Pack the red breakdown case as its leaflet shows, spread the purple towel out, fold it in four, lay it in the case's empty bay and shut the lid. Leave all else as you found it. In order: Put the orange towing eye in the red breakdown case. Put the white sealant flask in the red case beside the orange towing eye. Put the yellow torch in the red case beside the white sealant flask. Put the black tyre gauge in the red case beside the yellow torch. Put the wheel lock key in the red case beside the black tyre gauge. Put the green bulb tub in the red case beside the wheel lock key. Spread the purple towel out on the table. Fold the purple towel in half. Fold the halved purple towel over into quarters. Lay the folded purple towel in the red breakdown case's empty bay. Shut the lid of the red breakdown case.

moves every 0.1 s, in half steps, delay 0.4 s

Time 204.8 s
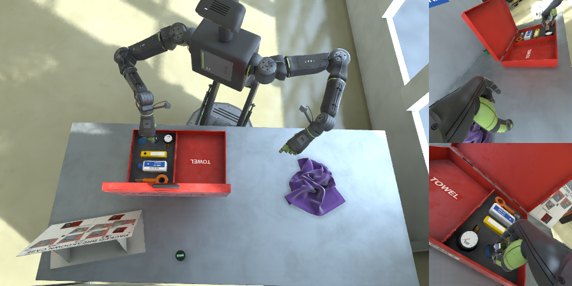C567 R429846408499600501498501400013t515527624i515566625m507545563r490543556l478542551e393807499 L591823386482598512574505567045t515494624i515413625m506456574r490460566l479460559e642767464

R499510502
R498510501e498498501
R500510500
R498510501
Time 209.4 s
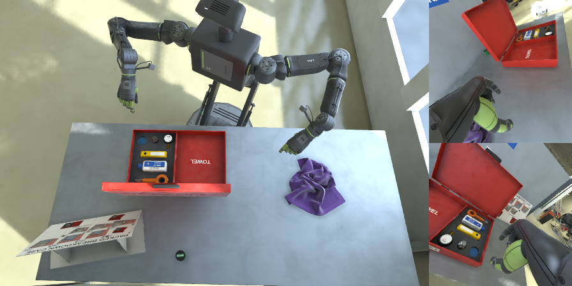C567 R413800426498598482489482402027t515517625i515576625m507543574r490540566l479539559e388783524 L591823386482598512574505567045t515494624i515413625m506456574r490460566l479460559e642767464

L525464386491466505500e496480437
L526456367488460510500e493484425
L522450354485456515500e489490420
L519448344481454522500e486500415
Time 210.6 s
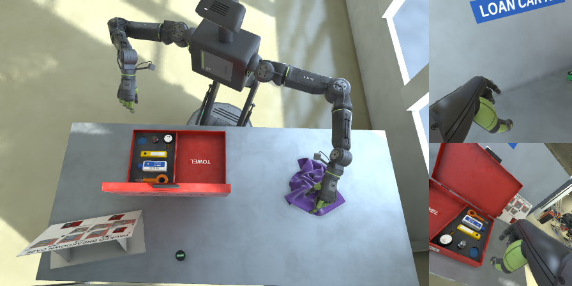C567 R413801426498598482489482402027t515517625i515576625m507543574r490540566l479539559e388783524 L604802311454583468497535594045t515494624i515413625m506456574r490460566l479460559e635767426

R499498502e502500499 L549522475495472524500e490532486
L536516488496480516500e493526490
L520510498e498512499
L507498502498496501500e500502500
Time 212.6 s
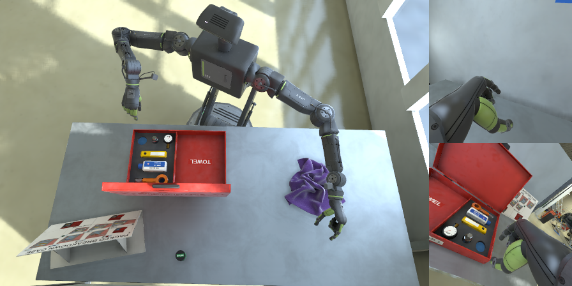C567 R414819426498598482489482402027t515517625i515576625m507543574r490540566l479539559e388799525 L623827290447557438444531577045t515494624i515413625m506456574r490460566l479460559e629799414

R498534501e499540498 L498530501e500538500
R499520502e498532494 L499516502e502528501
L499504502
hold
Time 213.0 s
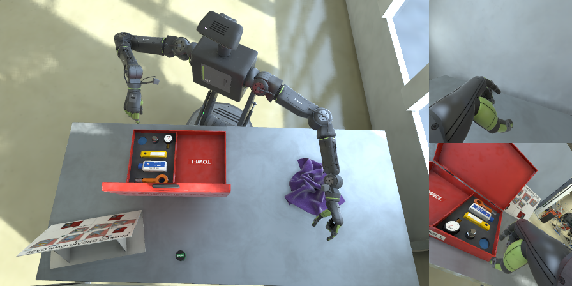C567 R414828426498598482489482402027t515517625i515576625m507543574r490540566l479539559e388808525 L623835291447557438444531577045t515494624i515413625m506456574r490460566l479460559e629808414

hold
hold
hold
B500500499
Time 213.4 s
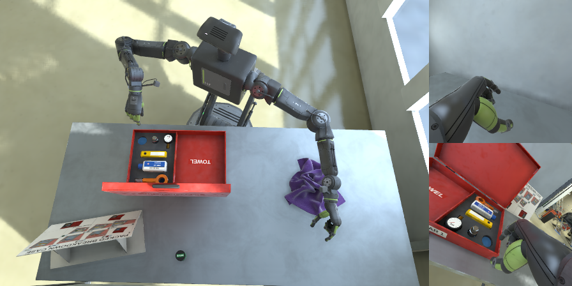C567 R414831426498598482489482402027t515517625i515576625m507543574r490540566l479539559e388815524 L623839291447557438444531577045t515494624i515413625m506456574r490460566l479460559e629814414

B499502493
B497505482
B494509470
R501498502 B492512460
B491514451
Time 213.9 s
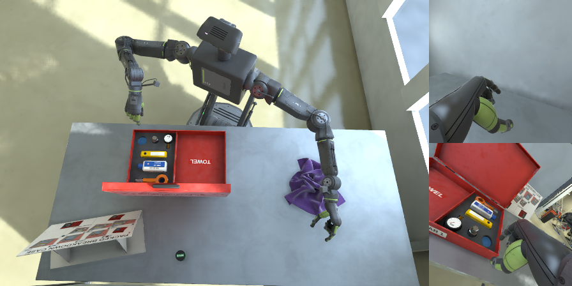C567 R414832426498598482488482402027t515517625i515576625m507543574r490540566l479539559e388814524 L623839290446557438444531577045t515494624i515413625m506456574r490460566l479460559e629814414

B490517442
B489519435
B488521429
B487522426
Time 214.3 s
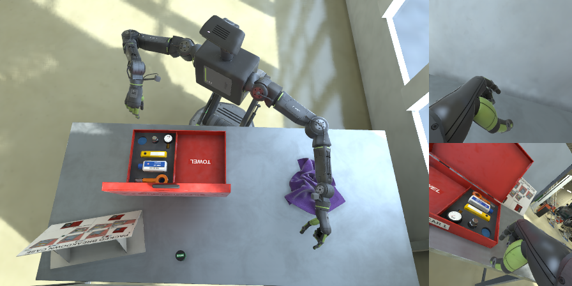C567 R412832438496598483479482404027t515517625i515576625m507543574r490540566l479539559e395814535 L607839281440557444452531582045t515494624i515413625m506456574r490460566l479460559e626814405

B486522424
B486522423
B487523423
B488522426
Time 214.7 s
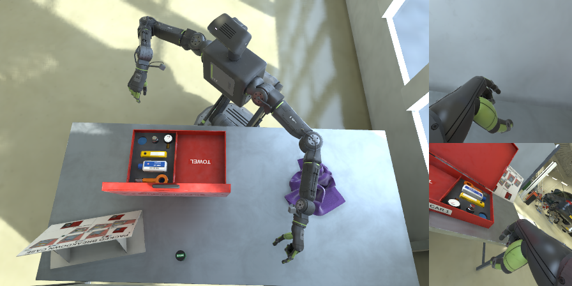C567 R413832461493598484459482410027t515517625i515576625m507543574r490540566l479539559e416814559 L572839268430557457470531590045t515494624i515413625m506456574r490460566l479460559e616814386

B488520431
B489518436
L499496502 B490517443
B491514452
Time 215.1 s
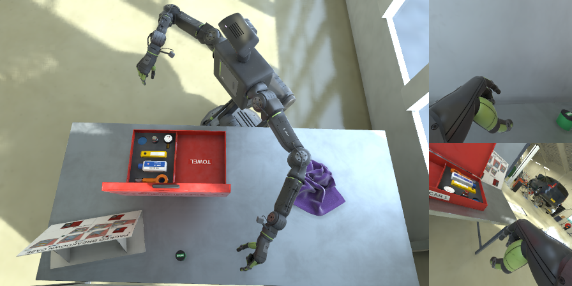C567 R421831487489598486439482422027t515517625i515576625m507543574r490540566l479539559e446814581 L529839262422557475492531595045t515494624i515413625m506456574r490460566l479460559e600814366

B493511462
B495508472
B497505483
hold
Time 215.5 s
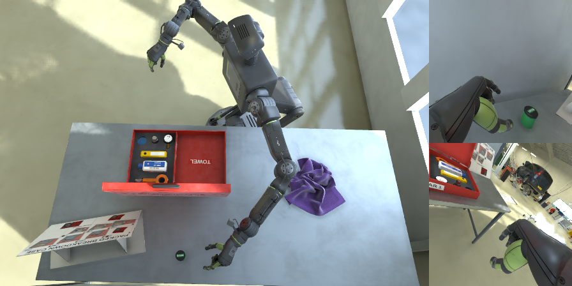C567 R430832505487598488426482435027t515517625i515576625m507543574r490540566l479539559e475814594 L495839264419557490510531595045t515494624i515413625m506456574r490460566l479460559e584814353

hold
L497500503 B500500500
L490512501
L483526499500502500500
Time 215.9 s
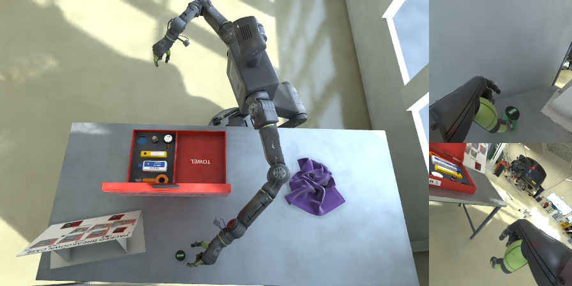C567 R435831512486598489421482441027t515517625i515576625m507543574r490540566l479539559e489814598 L482839267418557496517531594045t515494624i515413625m506456574r490460566l479460559e575814348

L475536499
L471540500500502500500i500502500
L469534501t500495500i500506500m500500499
L471526500500502500500t500498500i500502500m500501500
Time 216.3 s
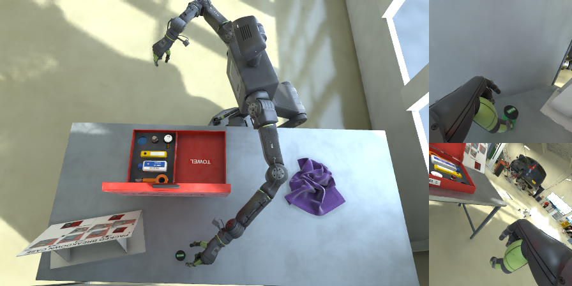C567 R435832512486598489421482441027t515517625i515576625m507543574r490540566l479539559e489814598 L480841267418557496517531594045t515494624i515413625m506456574r490460566l479460559e574815348

L471518502
L474514503m500500501
L486506502
L496500501
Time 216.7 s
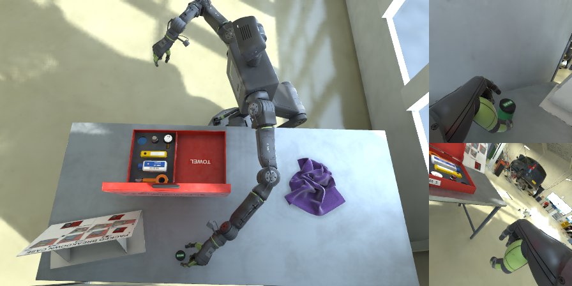C567 R435832512486598489421482441027t515517625i515576625m507543574r490540566l479539559e489814598 L474850266418557498519531593041t515492624i515416625m506456574r490460566l479460559e566824348

hold
Lt500495500i500507500
Lt500488500i500513500
Li500513500
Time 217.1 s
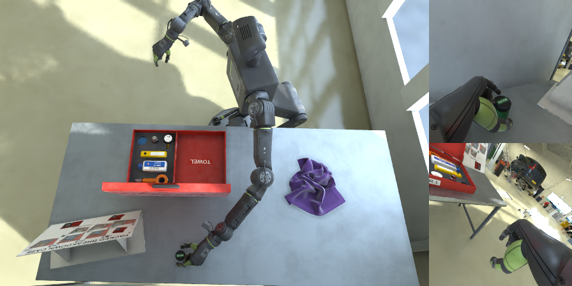C567 R435832512486598489421482441027t515517625i515576625m507543574r490540566l479539559e489814598 L470853266418557498519531593041t515492624i515415625m506456575r490460566l479460559e560828349

Lt500490500i500507500
Lt500501500i501501500
Lt500496499i501507499m500500498r500500499l500500499
Lt501490498i502512498m500500497r500500497l500500497
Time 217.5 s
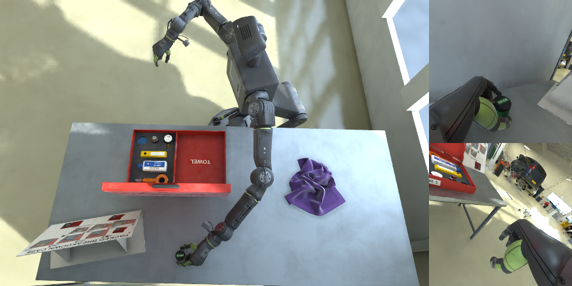C567 R435832512486598489421482441027t515517625i515576625m507543574r490540566l479539559e489814598 L470853266418557498519531593030t515485625i515424625m506456575r490460566l479460559e560828349

Lt501487498i502513498m500500497
L501494502t501485497i502515497m500500497r500500497
L507480502m500500497r500500497l501499498
L513460502i501514497m500500497l501499498
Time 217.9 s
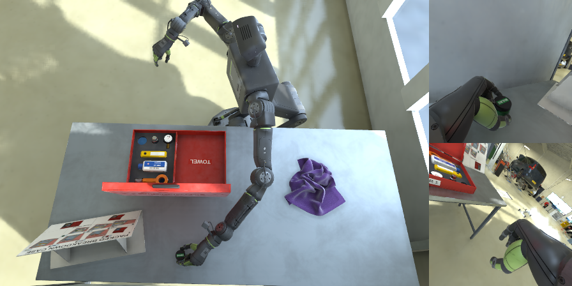C567 R435832512486598489421482441027t515517625i515576625m507543574r490540566l479539559e489814598 L470853266418557498519531593027t515483624i515427625m507456574r490460565l479460559e560828349

L520442503m500500497r500500497l501499498
L520428505500502500500m500500497r500500497l500500498
L520418505502504499500
L523412506502506499500i501514497m500500497r500499498l500500498
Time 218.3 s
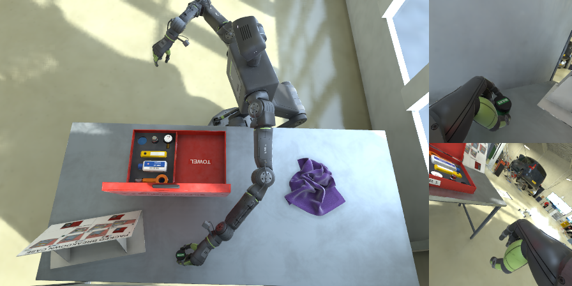C567 R435832512486598489421482441027t515517625i515576625m507543574r490540566l479539559e489814598 L470850266418557498519530593025t515482624i516428625m507456570r490460561l479460555e561827349

L523410506501506498500
L523408506501506498500
L521406507502506499500t502485498m500499498r499499499l500499499
L521408507502506499500
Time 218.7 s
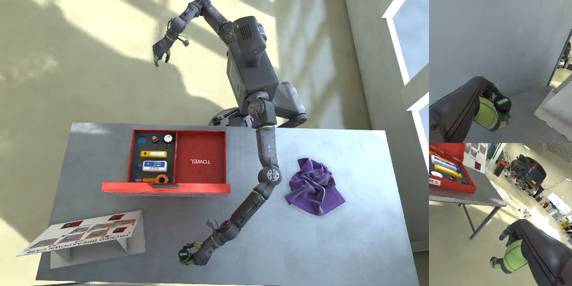C567 R435832512486598489421482441027t515517625i515576625m507543574r490540566l479539559e489814598 L475835267418558500521530593025t515482624i516428625m507456566r490460558l479460553e567818347

L523408506
L521412507502504499500r500499499
L516428506502506499500
L510448505
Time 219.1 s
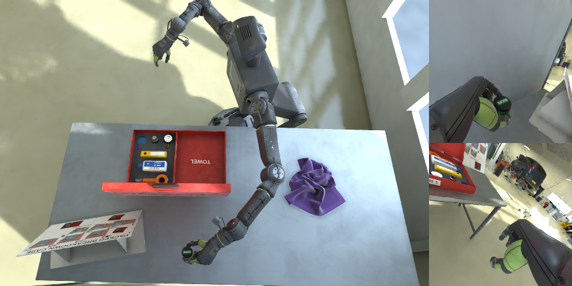C567 R435832512486598489421482441027t515517625i515576625m507543574r490540566l479539559e489814598 L480815268419558504525528593026t515482624i515428625m507456564r490459557l479459552e569812347

L506472505
hold
hold
L501496502
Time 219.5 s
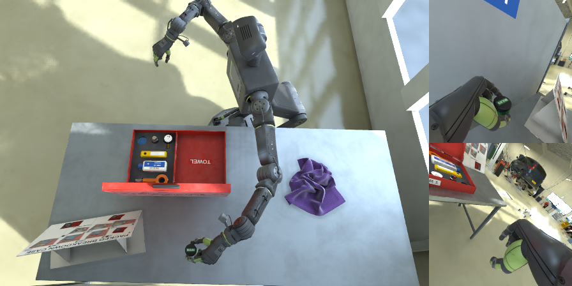C567 R435832512486598489421482441027t515517625i515576625m507543574r490540566l479539559e489814598 L484799268420559508529526592026t516482624i515428625m507455563r490458556l478458551e565809346

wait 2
R501492502e500492500 L501490502e502488499
R501480502e500480500 L501478502e502476499
R501466502e500468500 L501464502e502464499
R501456502e500458500 L499454502e500456500
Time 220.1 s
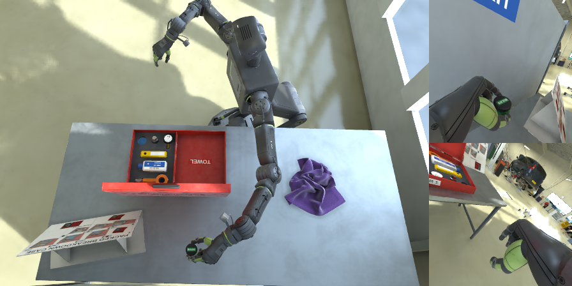C567 R435832512486598489421482441027t515517625i515576625m507543574r490540566l479539559e489814598 L484797269420559508529527592026t516482624i515428625m507455563r490458556l478458551e564808346

R501448502e498452499 L501444502e496452499
R499444502e495454497 L501442504e492452500
R499450502e498458499 L501448504e496456499
R501454504e500458500 L499452502e498456501
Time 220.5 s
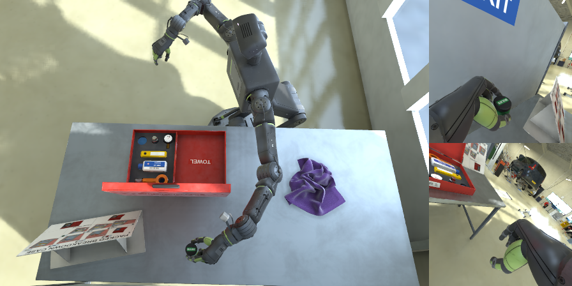C567 R435827512486598489421482441027t515517625i515576625m507543574r490540566l479539559e489810598 L484793269420559508529527592026t516482624i515428625m507455563r490458556l478458551e564804346

R501456504e501456502 L499454502e499454498
R501464502e502462501 L501462504e502464499
R501464502e500462500 L503460503e502464499
R502458501e500460500 L501456504e498458501
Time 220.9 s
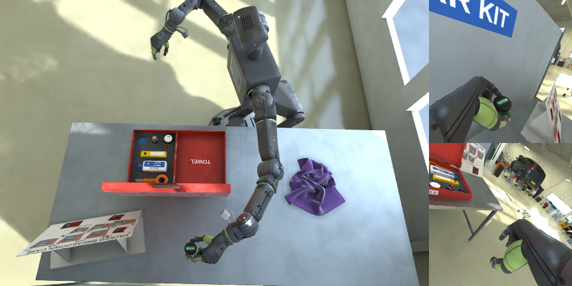C567 R435816512486598489421482441027t515517625i515576625m507543574r490540566l479539559e488800598 L484781269420559508529527592026t516482624i515428625m507455563r490458556l478458551e563794346

R501458504e500460500 L501454504e500458500
R501462504e500462500 L501460504e500462500
R501466504e500466500 L502464501e500466500
R501468502e500470500 L502466501e498470501
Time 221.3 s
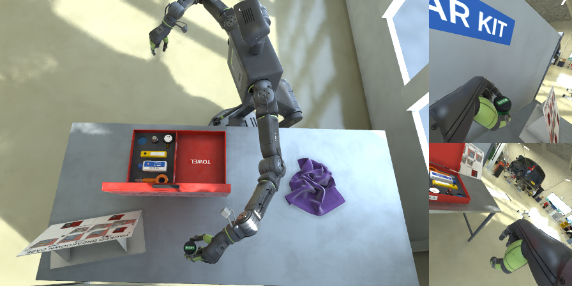C567 R435807512486598489421482441027t515517625i515576625m507543574r490540566l479539559e488791598 L484773269420559508529527592026t516482624i515428625m507455563r490458556l478458551e563785346

R501474502e502468501 L501470504e504470501
R501486504e505476503 Le508476500
hold
R503498503 L503496503
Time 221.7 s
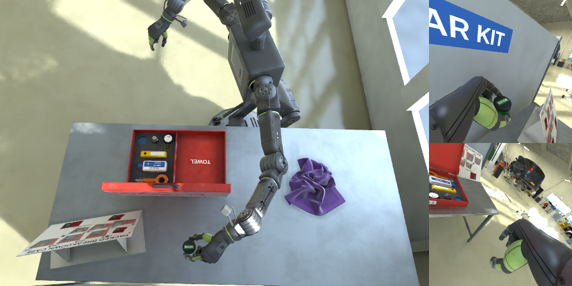C567 R435799512486598489421482441027t515517625i515576625m507543574r490540566l479539559e488783598 L484764269420559508529527592026t516482624i515428625m507455563r490458556l478458551e564776346

hold
hold
L495488520
L487480541
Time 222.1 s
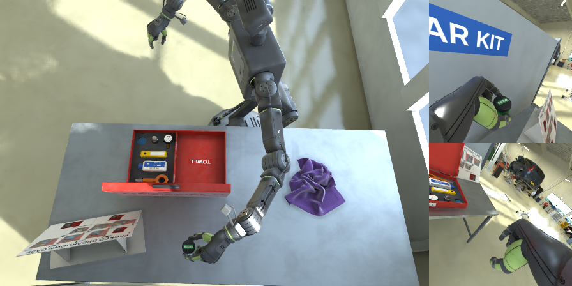C567 R435796512486598490421482441027t515517625i515576625m507543574r490540566l479539559e489778598 L484761268420559508529527592026t516482624i515428625m507455563r490458556l478458551e565772346

L478470567
L469460588501500502500
L463456602503502503500
L460454607
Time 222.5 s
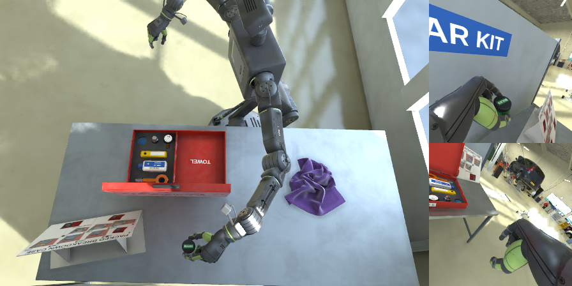C567 R435796512486598489421482441027t515517625i515576625m507543574r490540566l479539559e489778598 L484760270420559508529527592026t516482624i515428625m507455563r490458556l478458551e566772346

L458454608
L459452610502500501500
L459456612503502503500
L458466612501502504500
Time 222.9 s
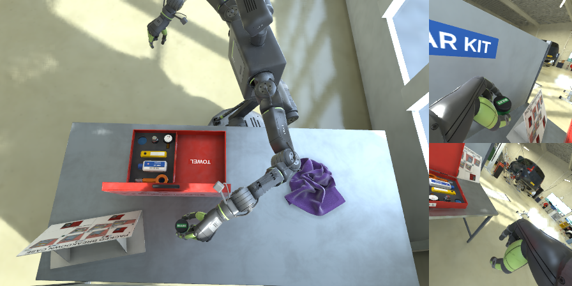C567 R435796512486598489421482441027t515517625i515576625m507543574r490540566l479539559e489778598 L477753287419558509529526592026t516482624i515428625m507455563r490458556l478458551e574771347

L456482613501502504500
L455502611501504504500
L456526606502506506500
L458550600500506506500
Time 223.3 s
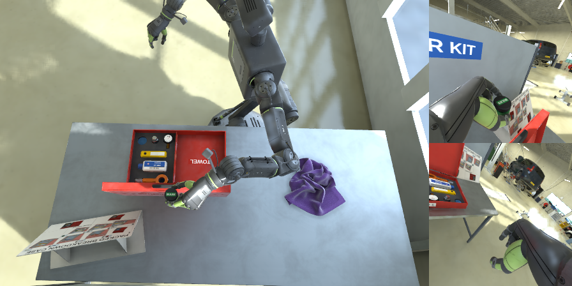C567 R435796512486598489421482441027t515517625i515576625m507543574r490540566l479539559e489778598 L468744311418557510529525592026t516482624i515428625m507455563r490458556l478458551e572771347

L463570588500506506500e502506499
L466582578500506506500
L470590569500506506500
L469596565499508504500
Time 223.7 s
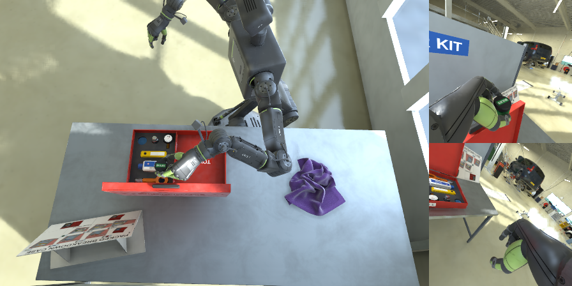C567 R435796512486598489421482441027t515517625i515576625m507543574r490540566l479539559e489778598 L458745335417554512530526592026t516482624i515428625m507455563r490458556l478458551e566773347

L469598565499508504500
L471596565500506506500
L470594563500506506500
L470596563500506506500
